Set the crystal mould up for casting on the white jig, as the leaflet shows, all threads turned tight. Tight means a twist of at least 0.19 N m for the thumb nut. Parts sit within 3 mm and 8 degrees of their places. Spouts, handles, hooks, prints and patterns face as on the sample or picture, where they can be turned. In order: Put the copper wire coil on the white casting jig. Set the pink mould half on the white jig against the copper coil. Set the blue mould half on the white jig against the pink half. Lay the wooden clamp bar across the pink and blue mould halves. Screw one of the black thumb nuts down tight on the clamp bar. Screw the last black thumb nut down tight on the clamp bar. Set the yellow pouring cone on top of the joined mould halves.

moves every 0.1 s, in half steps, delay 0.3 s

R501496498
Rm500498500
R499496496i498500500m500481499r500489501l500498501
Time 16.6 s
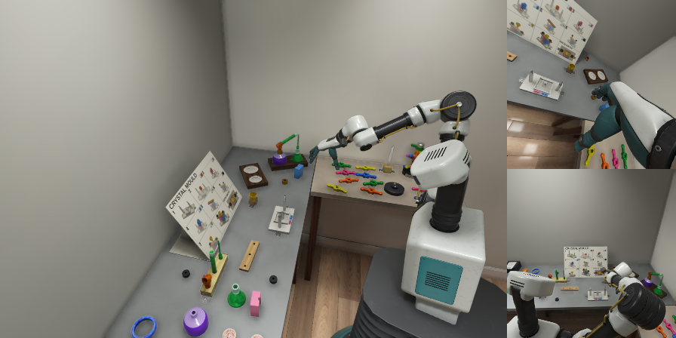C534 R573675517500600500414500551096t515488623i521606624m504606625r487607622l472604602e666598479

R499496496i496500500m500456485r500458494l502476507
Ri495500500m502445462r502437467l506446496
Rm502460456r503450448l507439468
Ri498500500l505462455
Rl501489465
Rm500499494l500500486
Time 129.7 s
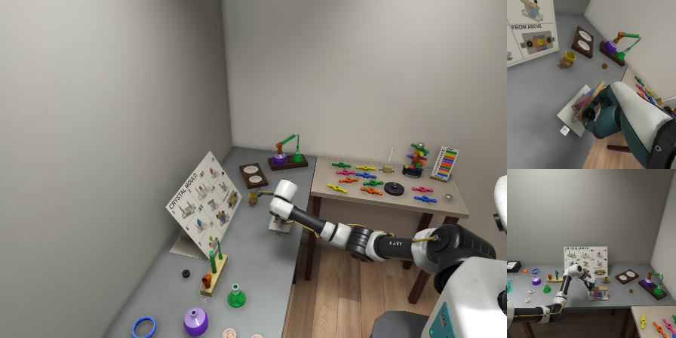C534 R523715485499600500514500599011t514530623i516566625m507546563r490543556l478541551e581685411

R509502495499564498500
R511502493499554498500
R512502493499534498500t512539480l500501500
R512502491499518498500
R511502493498514499500
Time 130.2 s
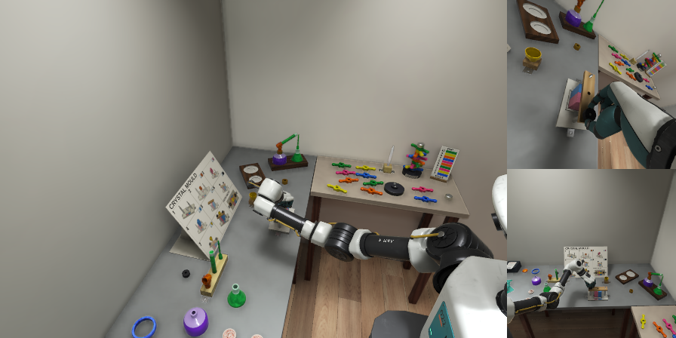C534 R523715486499600500563500578011t509530623i517566625m507546563r490543556l478541551e564674409

R509502494498514499500t514540480
R508500492498512499500
R508500492499510498500
hold
Rt516540479
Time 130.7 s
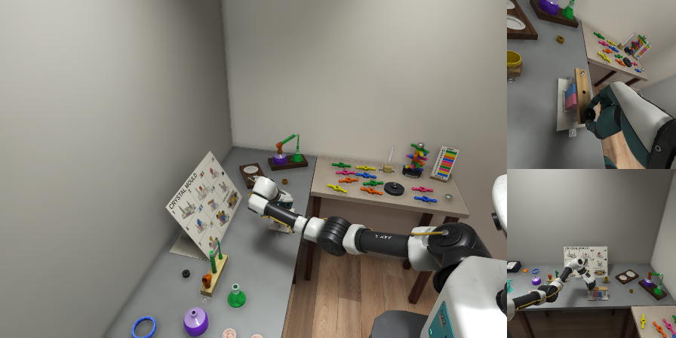C534 R523715486499600500574500567011t509530623i517566625m507546563r489543556l478542551e561670409

hold
hold
R505500497t508522493i502478492
R502498499498498499500t499500500i500499500
R502498499498478501500t499498500i500502500
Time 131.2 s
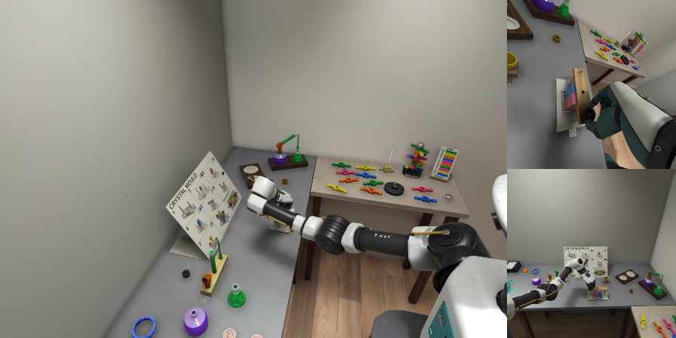C534 R524715486500600501576500566011t510530623i517566625m507546563r489543556l478542551e560669409

R503498497500454500500t501497500i500504500
R505498497500438500500t503493500i499506500m500499503r500499502l500499501
R503498497500424500500t505493500i499507500m500499505r501496504l501497503
R501496498501412502500t506495501i499503501m500500506r500499504l501499504
R501494498501406502500t504499501i499499500m500500506r500498504l501499503
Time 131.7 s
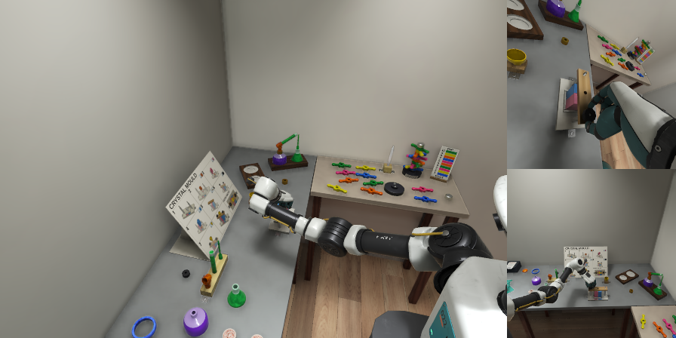C534 R524715486500600500565500576016t508526623i517568625m507546563r489543556l478542551e564674409

R501494498500402500500t502501501i499498500m500499505r500500506l501500505
R501494496500402500500t500502500m500499504
R501496496501402502500m500499503r500500504l500500504
R499494498499402502500t500501500
R499494498499404502500
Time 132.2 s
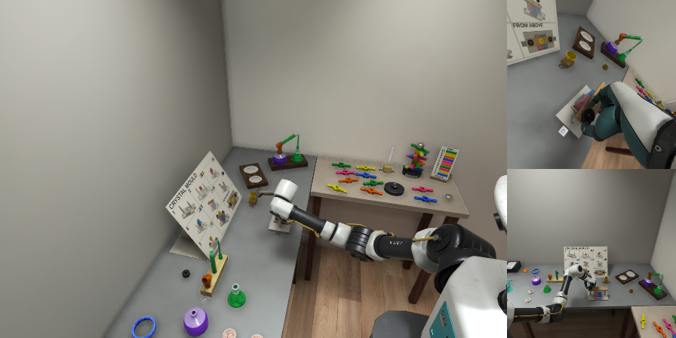C534 R524715486501600500484500599023t515520624i515572625m507544572r490540563l479539557e594685416

R500494500499408502500
R502496499499416502500
R502494499499420502500
R500494500501422502500
R500494500501426502500t500506500i500495500
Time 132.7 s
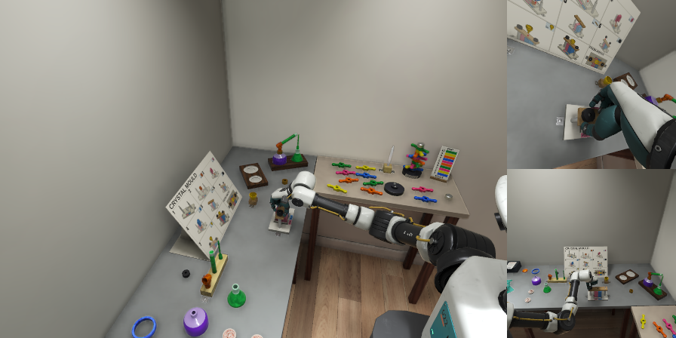C534 R524715486501600500415501553021t515522624i515572625m507543574r490540566l478539560e609674427

R503498495498452501500t500512500i500489500
R506502492498480501500t500511500i500489500
Rt501504499i501498499l501500500
Rt503519493i503482493m500500498r500500498l501500498
Rt505534484i506466483m500500497r500500497
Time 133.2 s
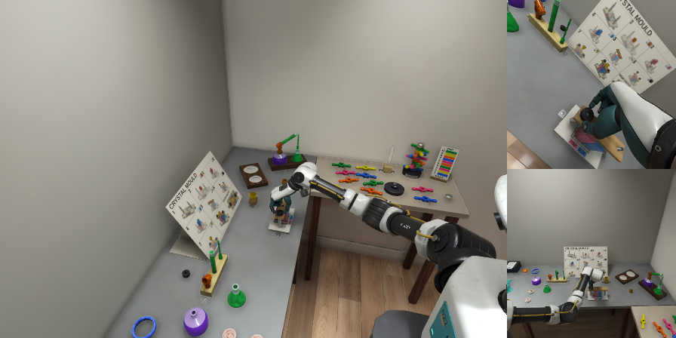C534 R524715486500600499400500500014t514526625i515567626m507543574r490540566l478539560e602669430

Rt506539480i507460478m500500497l501500497
Ri507461479m500500497r500500497
Rt507540480i507459478m500500497r500500497l501500498
Rm500500497r500500497l500500498
R501498496500506500500m500500497r500500497l500500498
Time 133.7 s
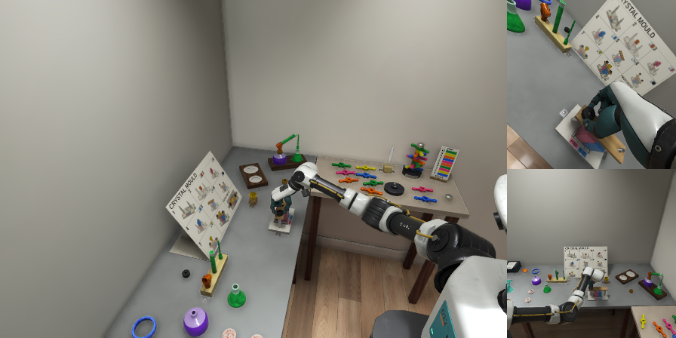C534 R524715486500600499400500500010t514529623i516566625m507543571r490540563l479539557e602669430

R501498496500516500500
R501498496500532500500m500500497r500501497l500501498
R501498498501546498500
R501498498502556499500t511540480m500500497l500501498
R502498499500558500500
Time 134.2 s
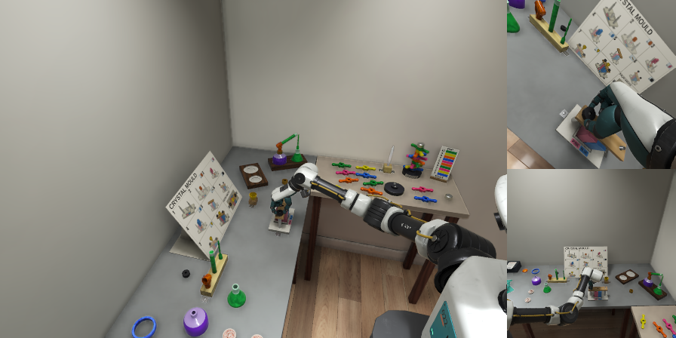C534 R524715486500600499401500510010t511530623i515566624m507543566r490540559l479540554e606670430

R501498498500558500500t515540480m500501498r500501499l500501499
R501498498500560500500
R503498497502558499500t519540480i507461479m500501499r499501499l500501499
R503498497499558498500
R503496497499550498500t522539480r499502499
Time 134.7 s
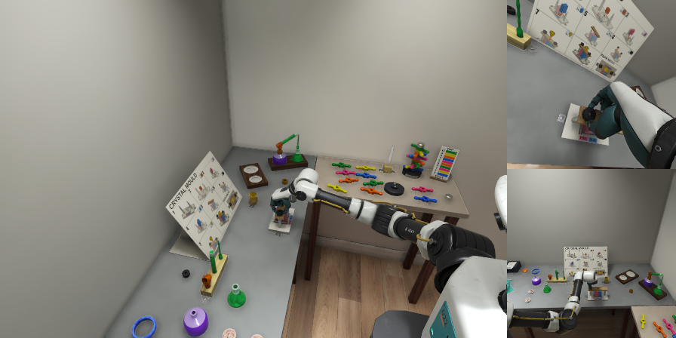C534 R524716486500600499417501556008t504531622i517565624m507544563r490542557l478541551e610676426

R503496497499538498500t524539480
R505496497501526498500
R503496497500494500500t526540479i506463481
hold
Rt526540478i506462480
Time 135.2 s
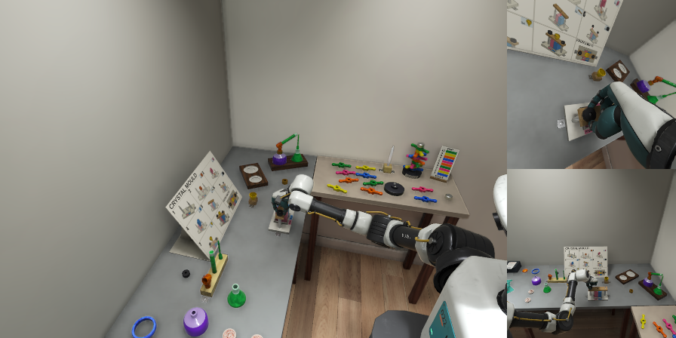C534 R524716486500600499443501582008t502532622i517564624m507545562r489543556l478542551e605681422

hold
R501496496
Rt517528490i503473489
R501494496t505507499i500493499
Rt500499500i500501500
Rt501497500i500503500
R503492497t503492500i500506500m500500501r500499501l500500501
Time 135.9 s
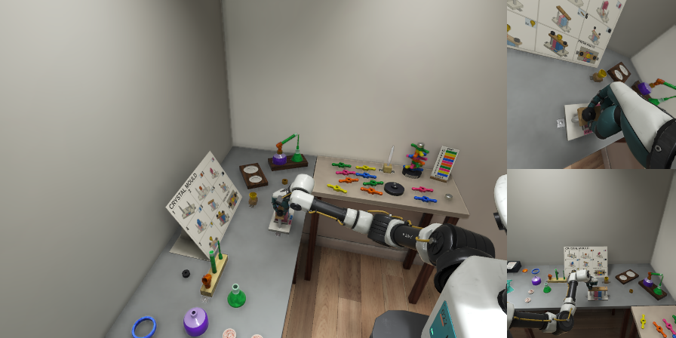C534 R524715486500600499438501578009t504531622i517565625m507545562r489543556l478542551e607680423

R502482499t509490501i499508500m500499506r500498504l500498504
R499468496500498500500t509488502i498512501r500499503l500499503
R489448489500494500500t507493502i498506501m500500506r500498506l501498505
R476436481500490500500t504497501i499500500m499500506l500500503
R466438474499484498500i500497500r500500504l500500503
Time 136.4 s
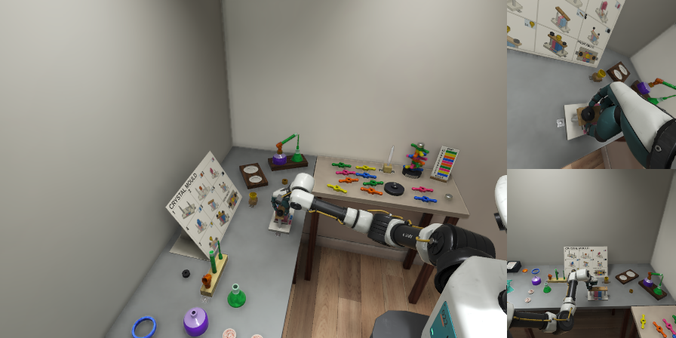C534 R524713485500600499438501578025t510520623i516576625m507544567r490542559l478541554e607679424

R463450469498482499500m500500504r500500502l501500502
R470464473498484499500t501500500r500500502
R481476482499490498500r500500502
R491486490499494498500r500500502l500500501
R497492495l500499501
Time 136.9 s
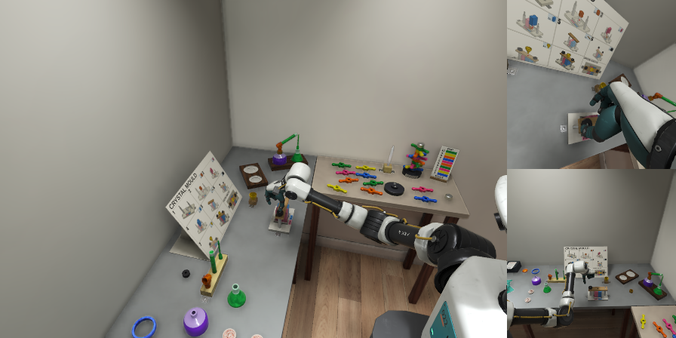C534 R517701480501600498429502571028t514517624i515576626m506544574r490541564l478540558e600677424

hold
hold
hold
B502498506
B507494520
B513490537
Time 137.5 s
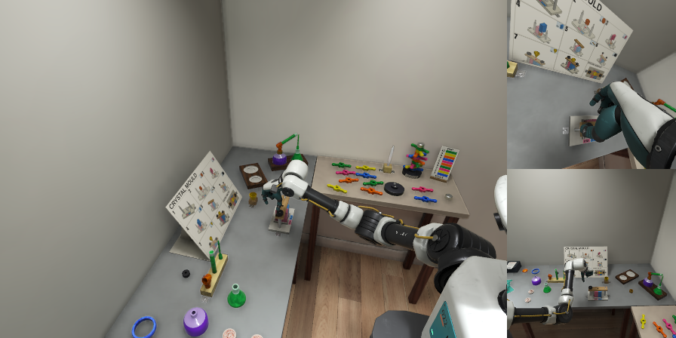C534 R515699479502600497427503568028t515517624i515576626m506544574r490540566l478539559e596677424

B519486552
B523483562
B525482567
B524482565
B521484560
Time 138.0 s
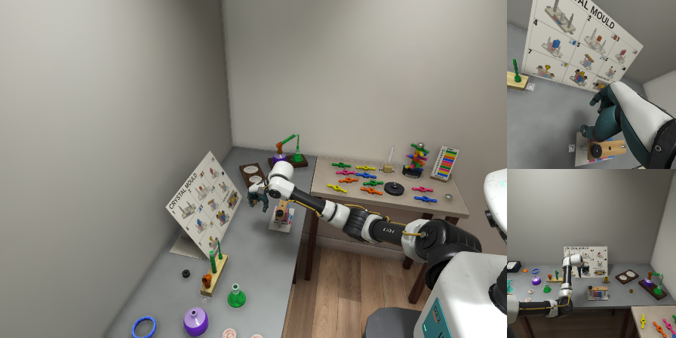C534 R491698473502600498419503558028t515517624i515576626m506544574r490540566l478539559e574677429

B516487548
R507492494 B511492532
B505496515
hold
hold
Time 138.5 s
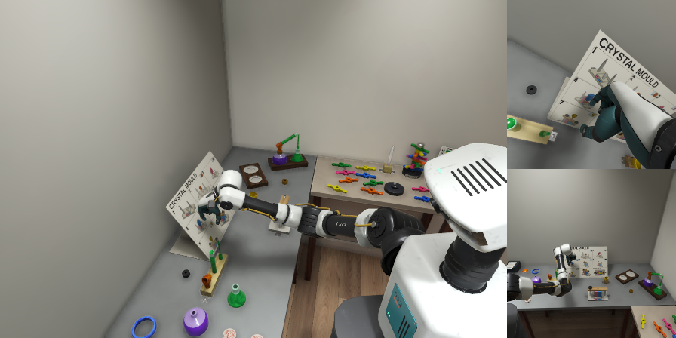C534 R449699456503600498408504540028t515517624i515576626m506544574r490540566l478539559e544677430

hold
hold
hold
hold
hold
